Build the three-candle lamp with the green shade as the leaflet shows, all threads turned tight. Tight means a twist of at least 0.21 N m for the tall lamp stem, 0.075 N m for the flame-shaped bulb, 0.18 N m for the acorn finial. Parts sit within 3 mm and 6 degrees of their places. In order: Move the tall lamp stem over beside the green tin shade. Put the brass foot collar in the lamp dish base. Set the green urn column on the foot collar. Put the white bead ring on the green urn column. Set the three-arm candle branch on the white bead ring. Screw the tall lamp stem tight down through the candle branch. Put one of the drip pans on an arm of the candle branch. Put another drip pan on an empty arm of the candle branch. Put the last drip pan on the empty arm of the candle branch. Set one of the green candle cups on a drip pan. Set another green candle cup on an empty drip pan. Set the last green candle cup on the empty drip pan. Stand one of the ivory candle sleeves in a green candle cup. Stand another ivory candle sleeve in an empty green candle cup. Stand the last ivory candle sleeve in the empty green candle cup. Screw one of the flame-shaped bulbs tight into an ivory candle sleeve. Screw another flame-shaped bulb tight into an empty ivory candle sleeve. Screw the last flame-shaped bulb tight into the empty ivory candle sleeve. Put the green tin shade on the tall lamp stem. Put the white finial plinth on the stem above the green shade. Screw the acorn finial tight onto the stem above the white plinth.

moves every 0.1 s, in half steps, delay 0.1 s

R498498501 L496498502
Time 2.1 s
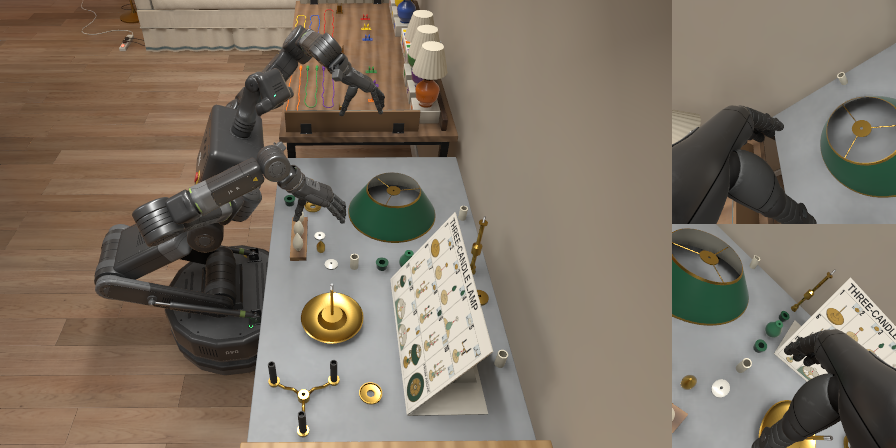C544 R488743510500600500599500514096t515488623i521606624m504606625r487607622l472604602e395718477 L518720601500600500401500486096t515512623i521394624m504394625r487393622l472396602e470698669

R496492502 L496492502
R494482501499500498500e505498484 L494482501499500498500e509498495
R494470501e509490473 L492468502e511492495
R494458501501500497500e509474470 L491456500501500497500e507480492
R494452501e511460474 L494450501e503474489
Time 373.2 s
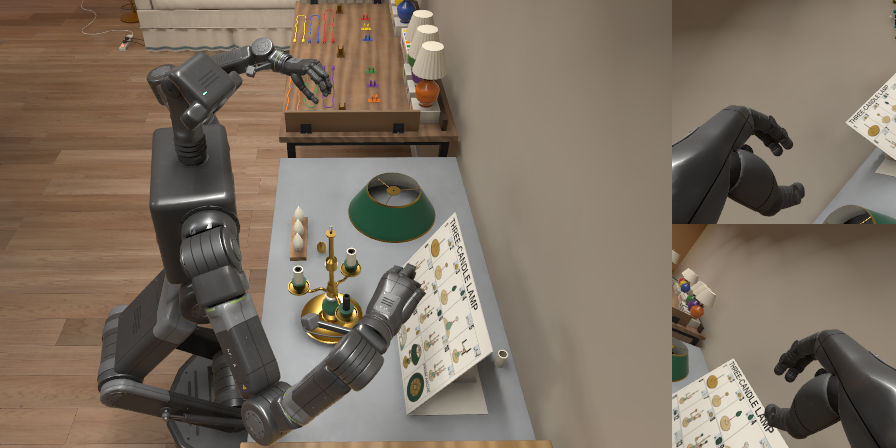C544 R530700409535571561536429561034t515522624i524571626m506571625r490540566l478539560e469749373 L488700590559570460442571540040t515481625i523426626m506426625r490460566l479461560e374701607

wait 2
R504500500501500502500
R514498502503498505500
R526498502505496511500
R537498506508494516500
R548498507513494520500
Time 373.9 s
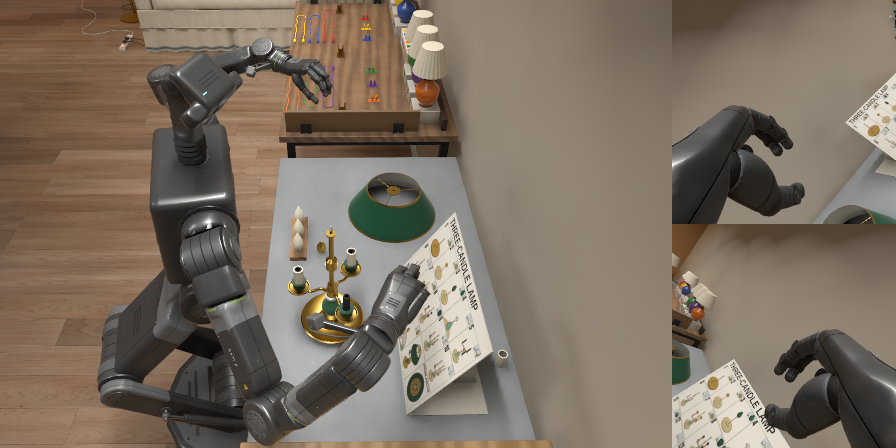C544 R532700410531571563537430560034t515522624i524571626m506571625r490540566l478539560e471747373 L488700590559570460442571540040t515481625i523426626m506426625r490460566l479461560e374701607

R558500508513494525500
R566504506514496531500
R574508504512498537500
R580512502512502541500e539456493
R584518497511506544500e536452491
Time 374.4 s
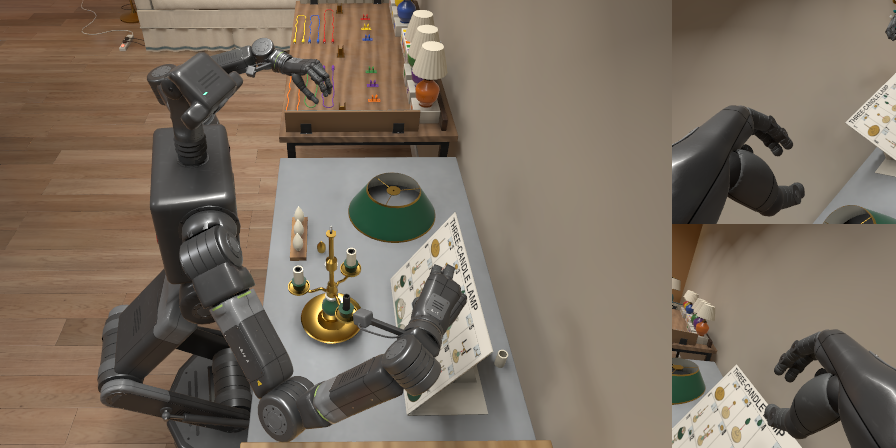C544 R547701412510568572552435555034t515522624i524571626m506571625r490540566l478539560e480739371 L488700590559570460442571540040t515481625i523426626m506426625r490460566l479461560e374701607

R583524486509510545500e530450489
R582530476508516546500e528446488
R577534462506520546500e523446488
R570538448505524545500e518446486
R562538437503528541500e511450486
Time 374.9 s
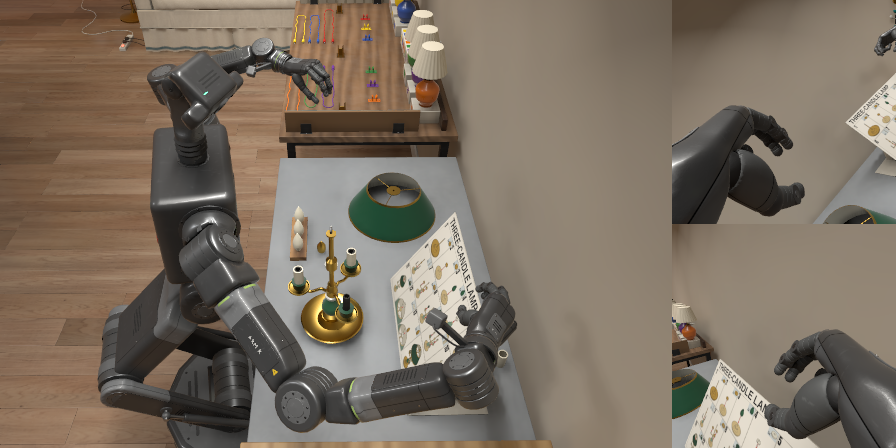C544 R567708408489562578580458544034t515522624i524571626m506571625r490540566l478539560e488726369 L488700590559570460442571540040t515481625i523426626m506426625r490460566l479461560e374701607

R553538428501532538500e506454486
R541536423501532533500e503460487
R530532419502532530500e498464488
R521526424502530526500e499468489
R513520433501526520500e496474488
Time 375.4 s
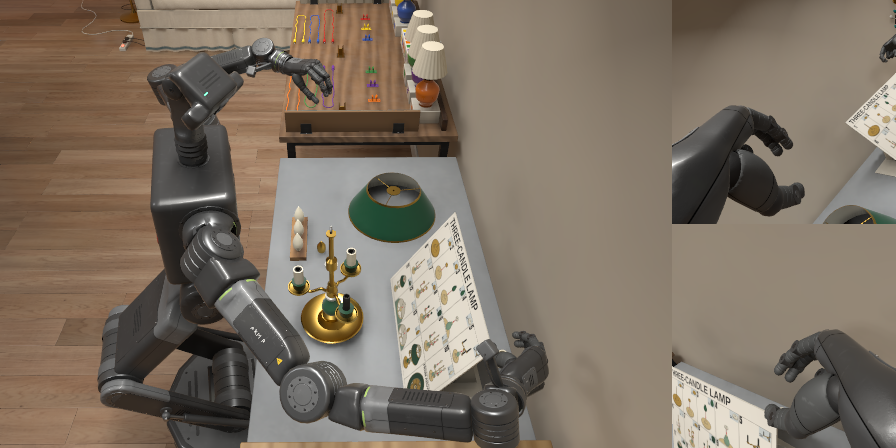C544 R580717389491556583597488519034t515522624i524571626m506571625r490540566l478539560e490714366 L488700590559570460442571540040t515481625i523426626m506426625r490460566l479461560e374701607

R507514447498520514500e497480490
R504510464498514510500e497488495
R502504483e499494498
R502500495
R500498500500500500500
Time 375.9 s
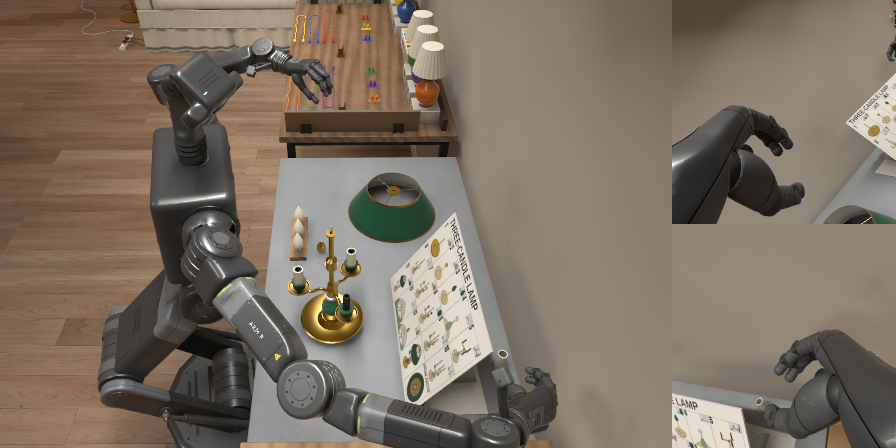C544 R582721376497554584600500503034t515522624i524571626m506571625r490540566l478539560e490709364 L488700590559570460442571540040t515481625i523426626m506426625r490460566l479461560e374700607

R501498502
hold
R501500502
R501508502e502514504 L501508502
R501522502e506538508 L503522501e502514499
R502540504e509558509 L503538501e501526497
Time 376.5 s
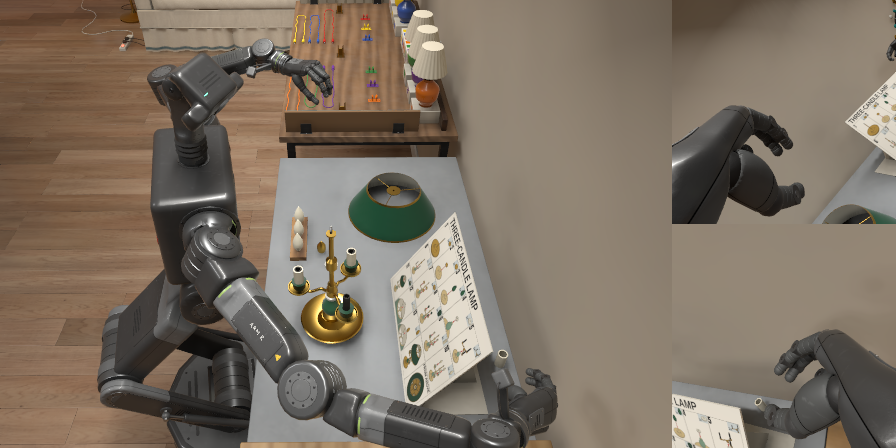C544 R582722376497555584600500503034t515522624i524571626m506571625r490540566l478539560e490710365 L488701590559570460442571540040t515481625i523426626m506426625r490460566l479461560e374701607

R504554503499500503500e509566509 L504550503e501534497
R503550501e509564504 L504550503498500501500e501538497
R503546501e508564503 L503546501e503544496
R501544502e505566502 L500544500e503548496
R500542500e505564502 L500542500e502548495
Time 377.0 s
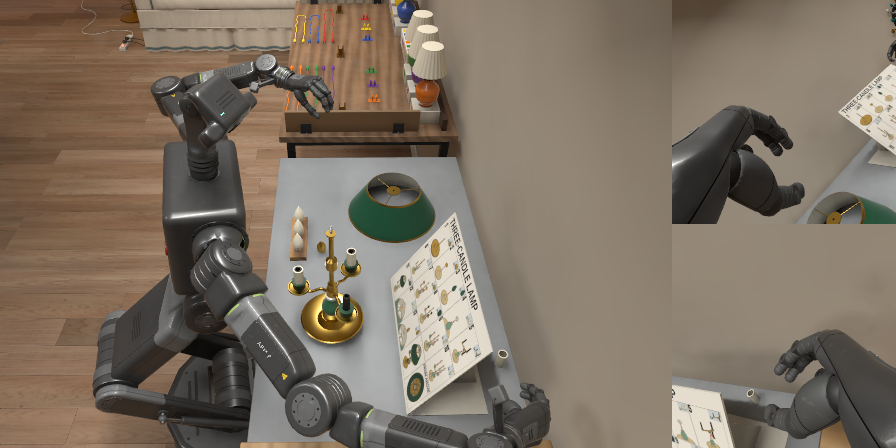C544 R583736377497555584600501503034t515522624i524571626m506571625r490540566l478539560e492726366 L489714590558571460441571539040t515481625i523426626m506426625r490460566l479461560e375710606

R498538501e505562502 L498542501e502548495
R498534501e506560504 L498538501e502546495
R498526501502500499500e510558502 L498528501e502546495
R498508501e511542503 L497510499502500499500e502536495
R498496501e506518504 L497498499
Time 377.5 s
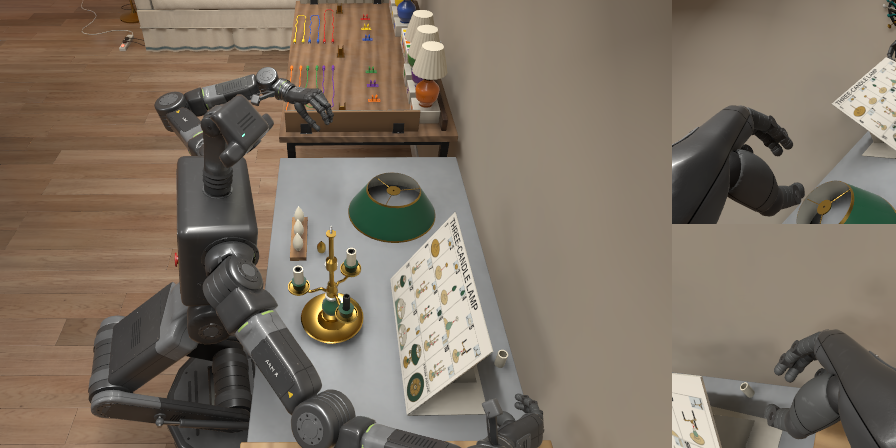C544 R583745377497554584600501503034t515522624i524571626m506571625r490540566l478539560e494743367 L488724591558571460441571539040t515481625i523426626m506426625r490460566l479461560e375722605

R497492499499500498500
hold
hold
hold
hold
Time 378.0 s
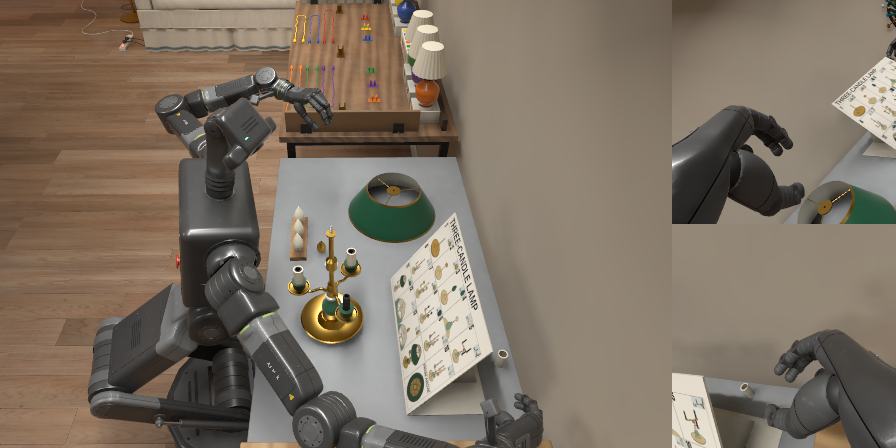C544 R582744376498555584600500503034t515522624i524571626m506571625r490540566l478539560e495745367 L488723590559571460442571540040t515481625i523426626m506426625r490460566l479461560e375724605

R501500502e490488489
Re483478480
Re478474475
Re482474478
Re484474481
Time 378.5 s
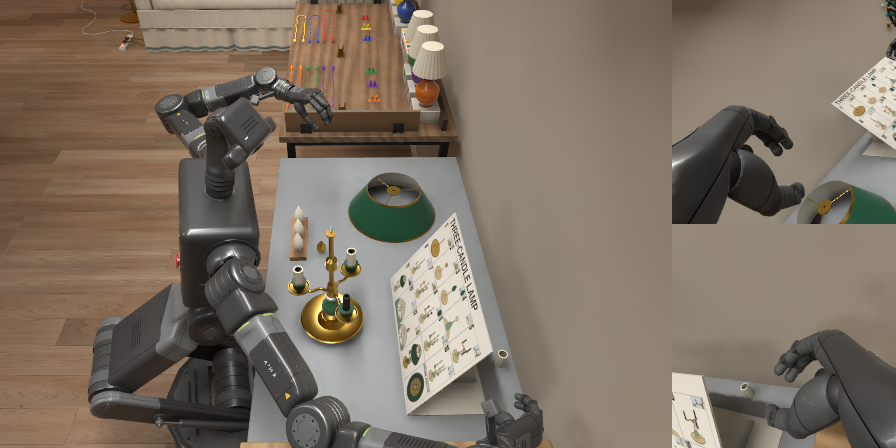C544 R583744377497555584600500503034t515522624i524571626m506571625r490540566l478539560e492742364 L488724590558571460442571540040t515481625i523426626m506426625r490460566l479461560e375724605

Re485472483
Re488474486
Re491474487
Re492476488
Re493476490
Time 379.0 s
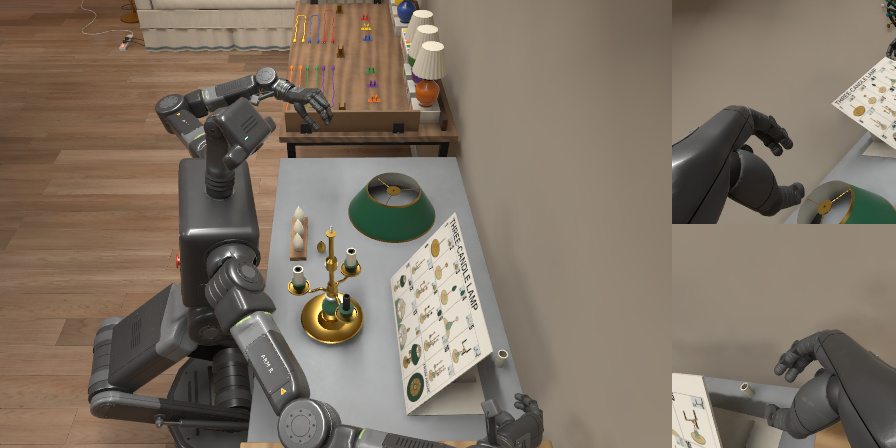C544 R583744376497555584600500503034t515522624i524571626m506571625r490540566l478539560e488735359 L488724590558571460442571540040t515481625i523426626m506426625r490460566l479461560e375724605

Re494476492
Re492476493
hold
Re498488496
hold
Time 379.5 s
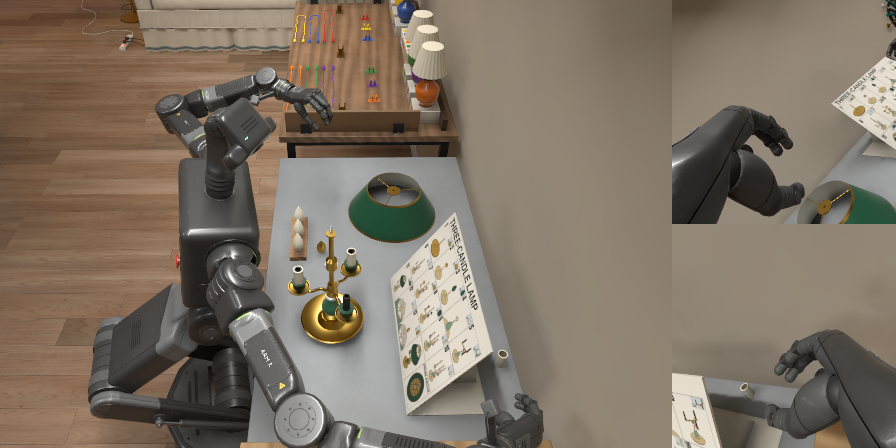C544 R583744376498554584600500503034t515522624i524571626m506571625r490540566l478539560e486729358 L488723590559571460442571540040t515481625i523426626m506426625r490460566l479461560e375724605

hold
hold
R506506508
R517516520
R539542545
R559566571
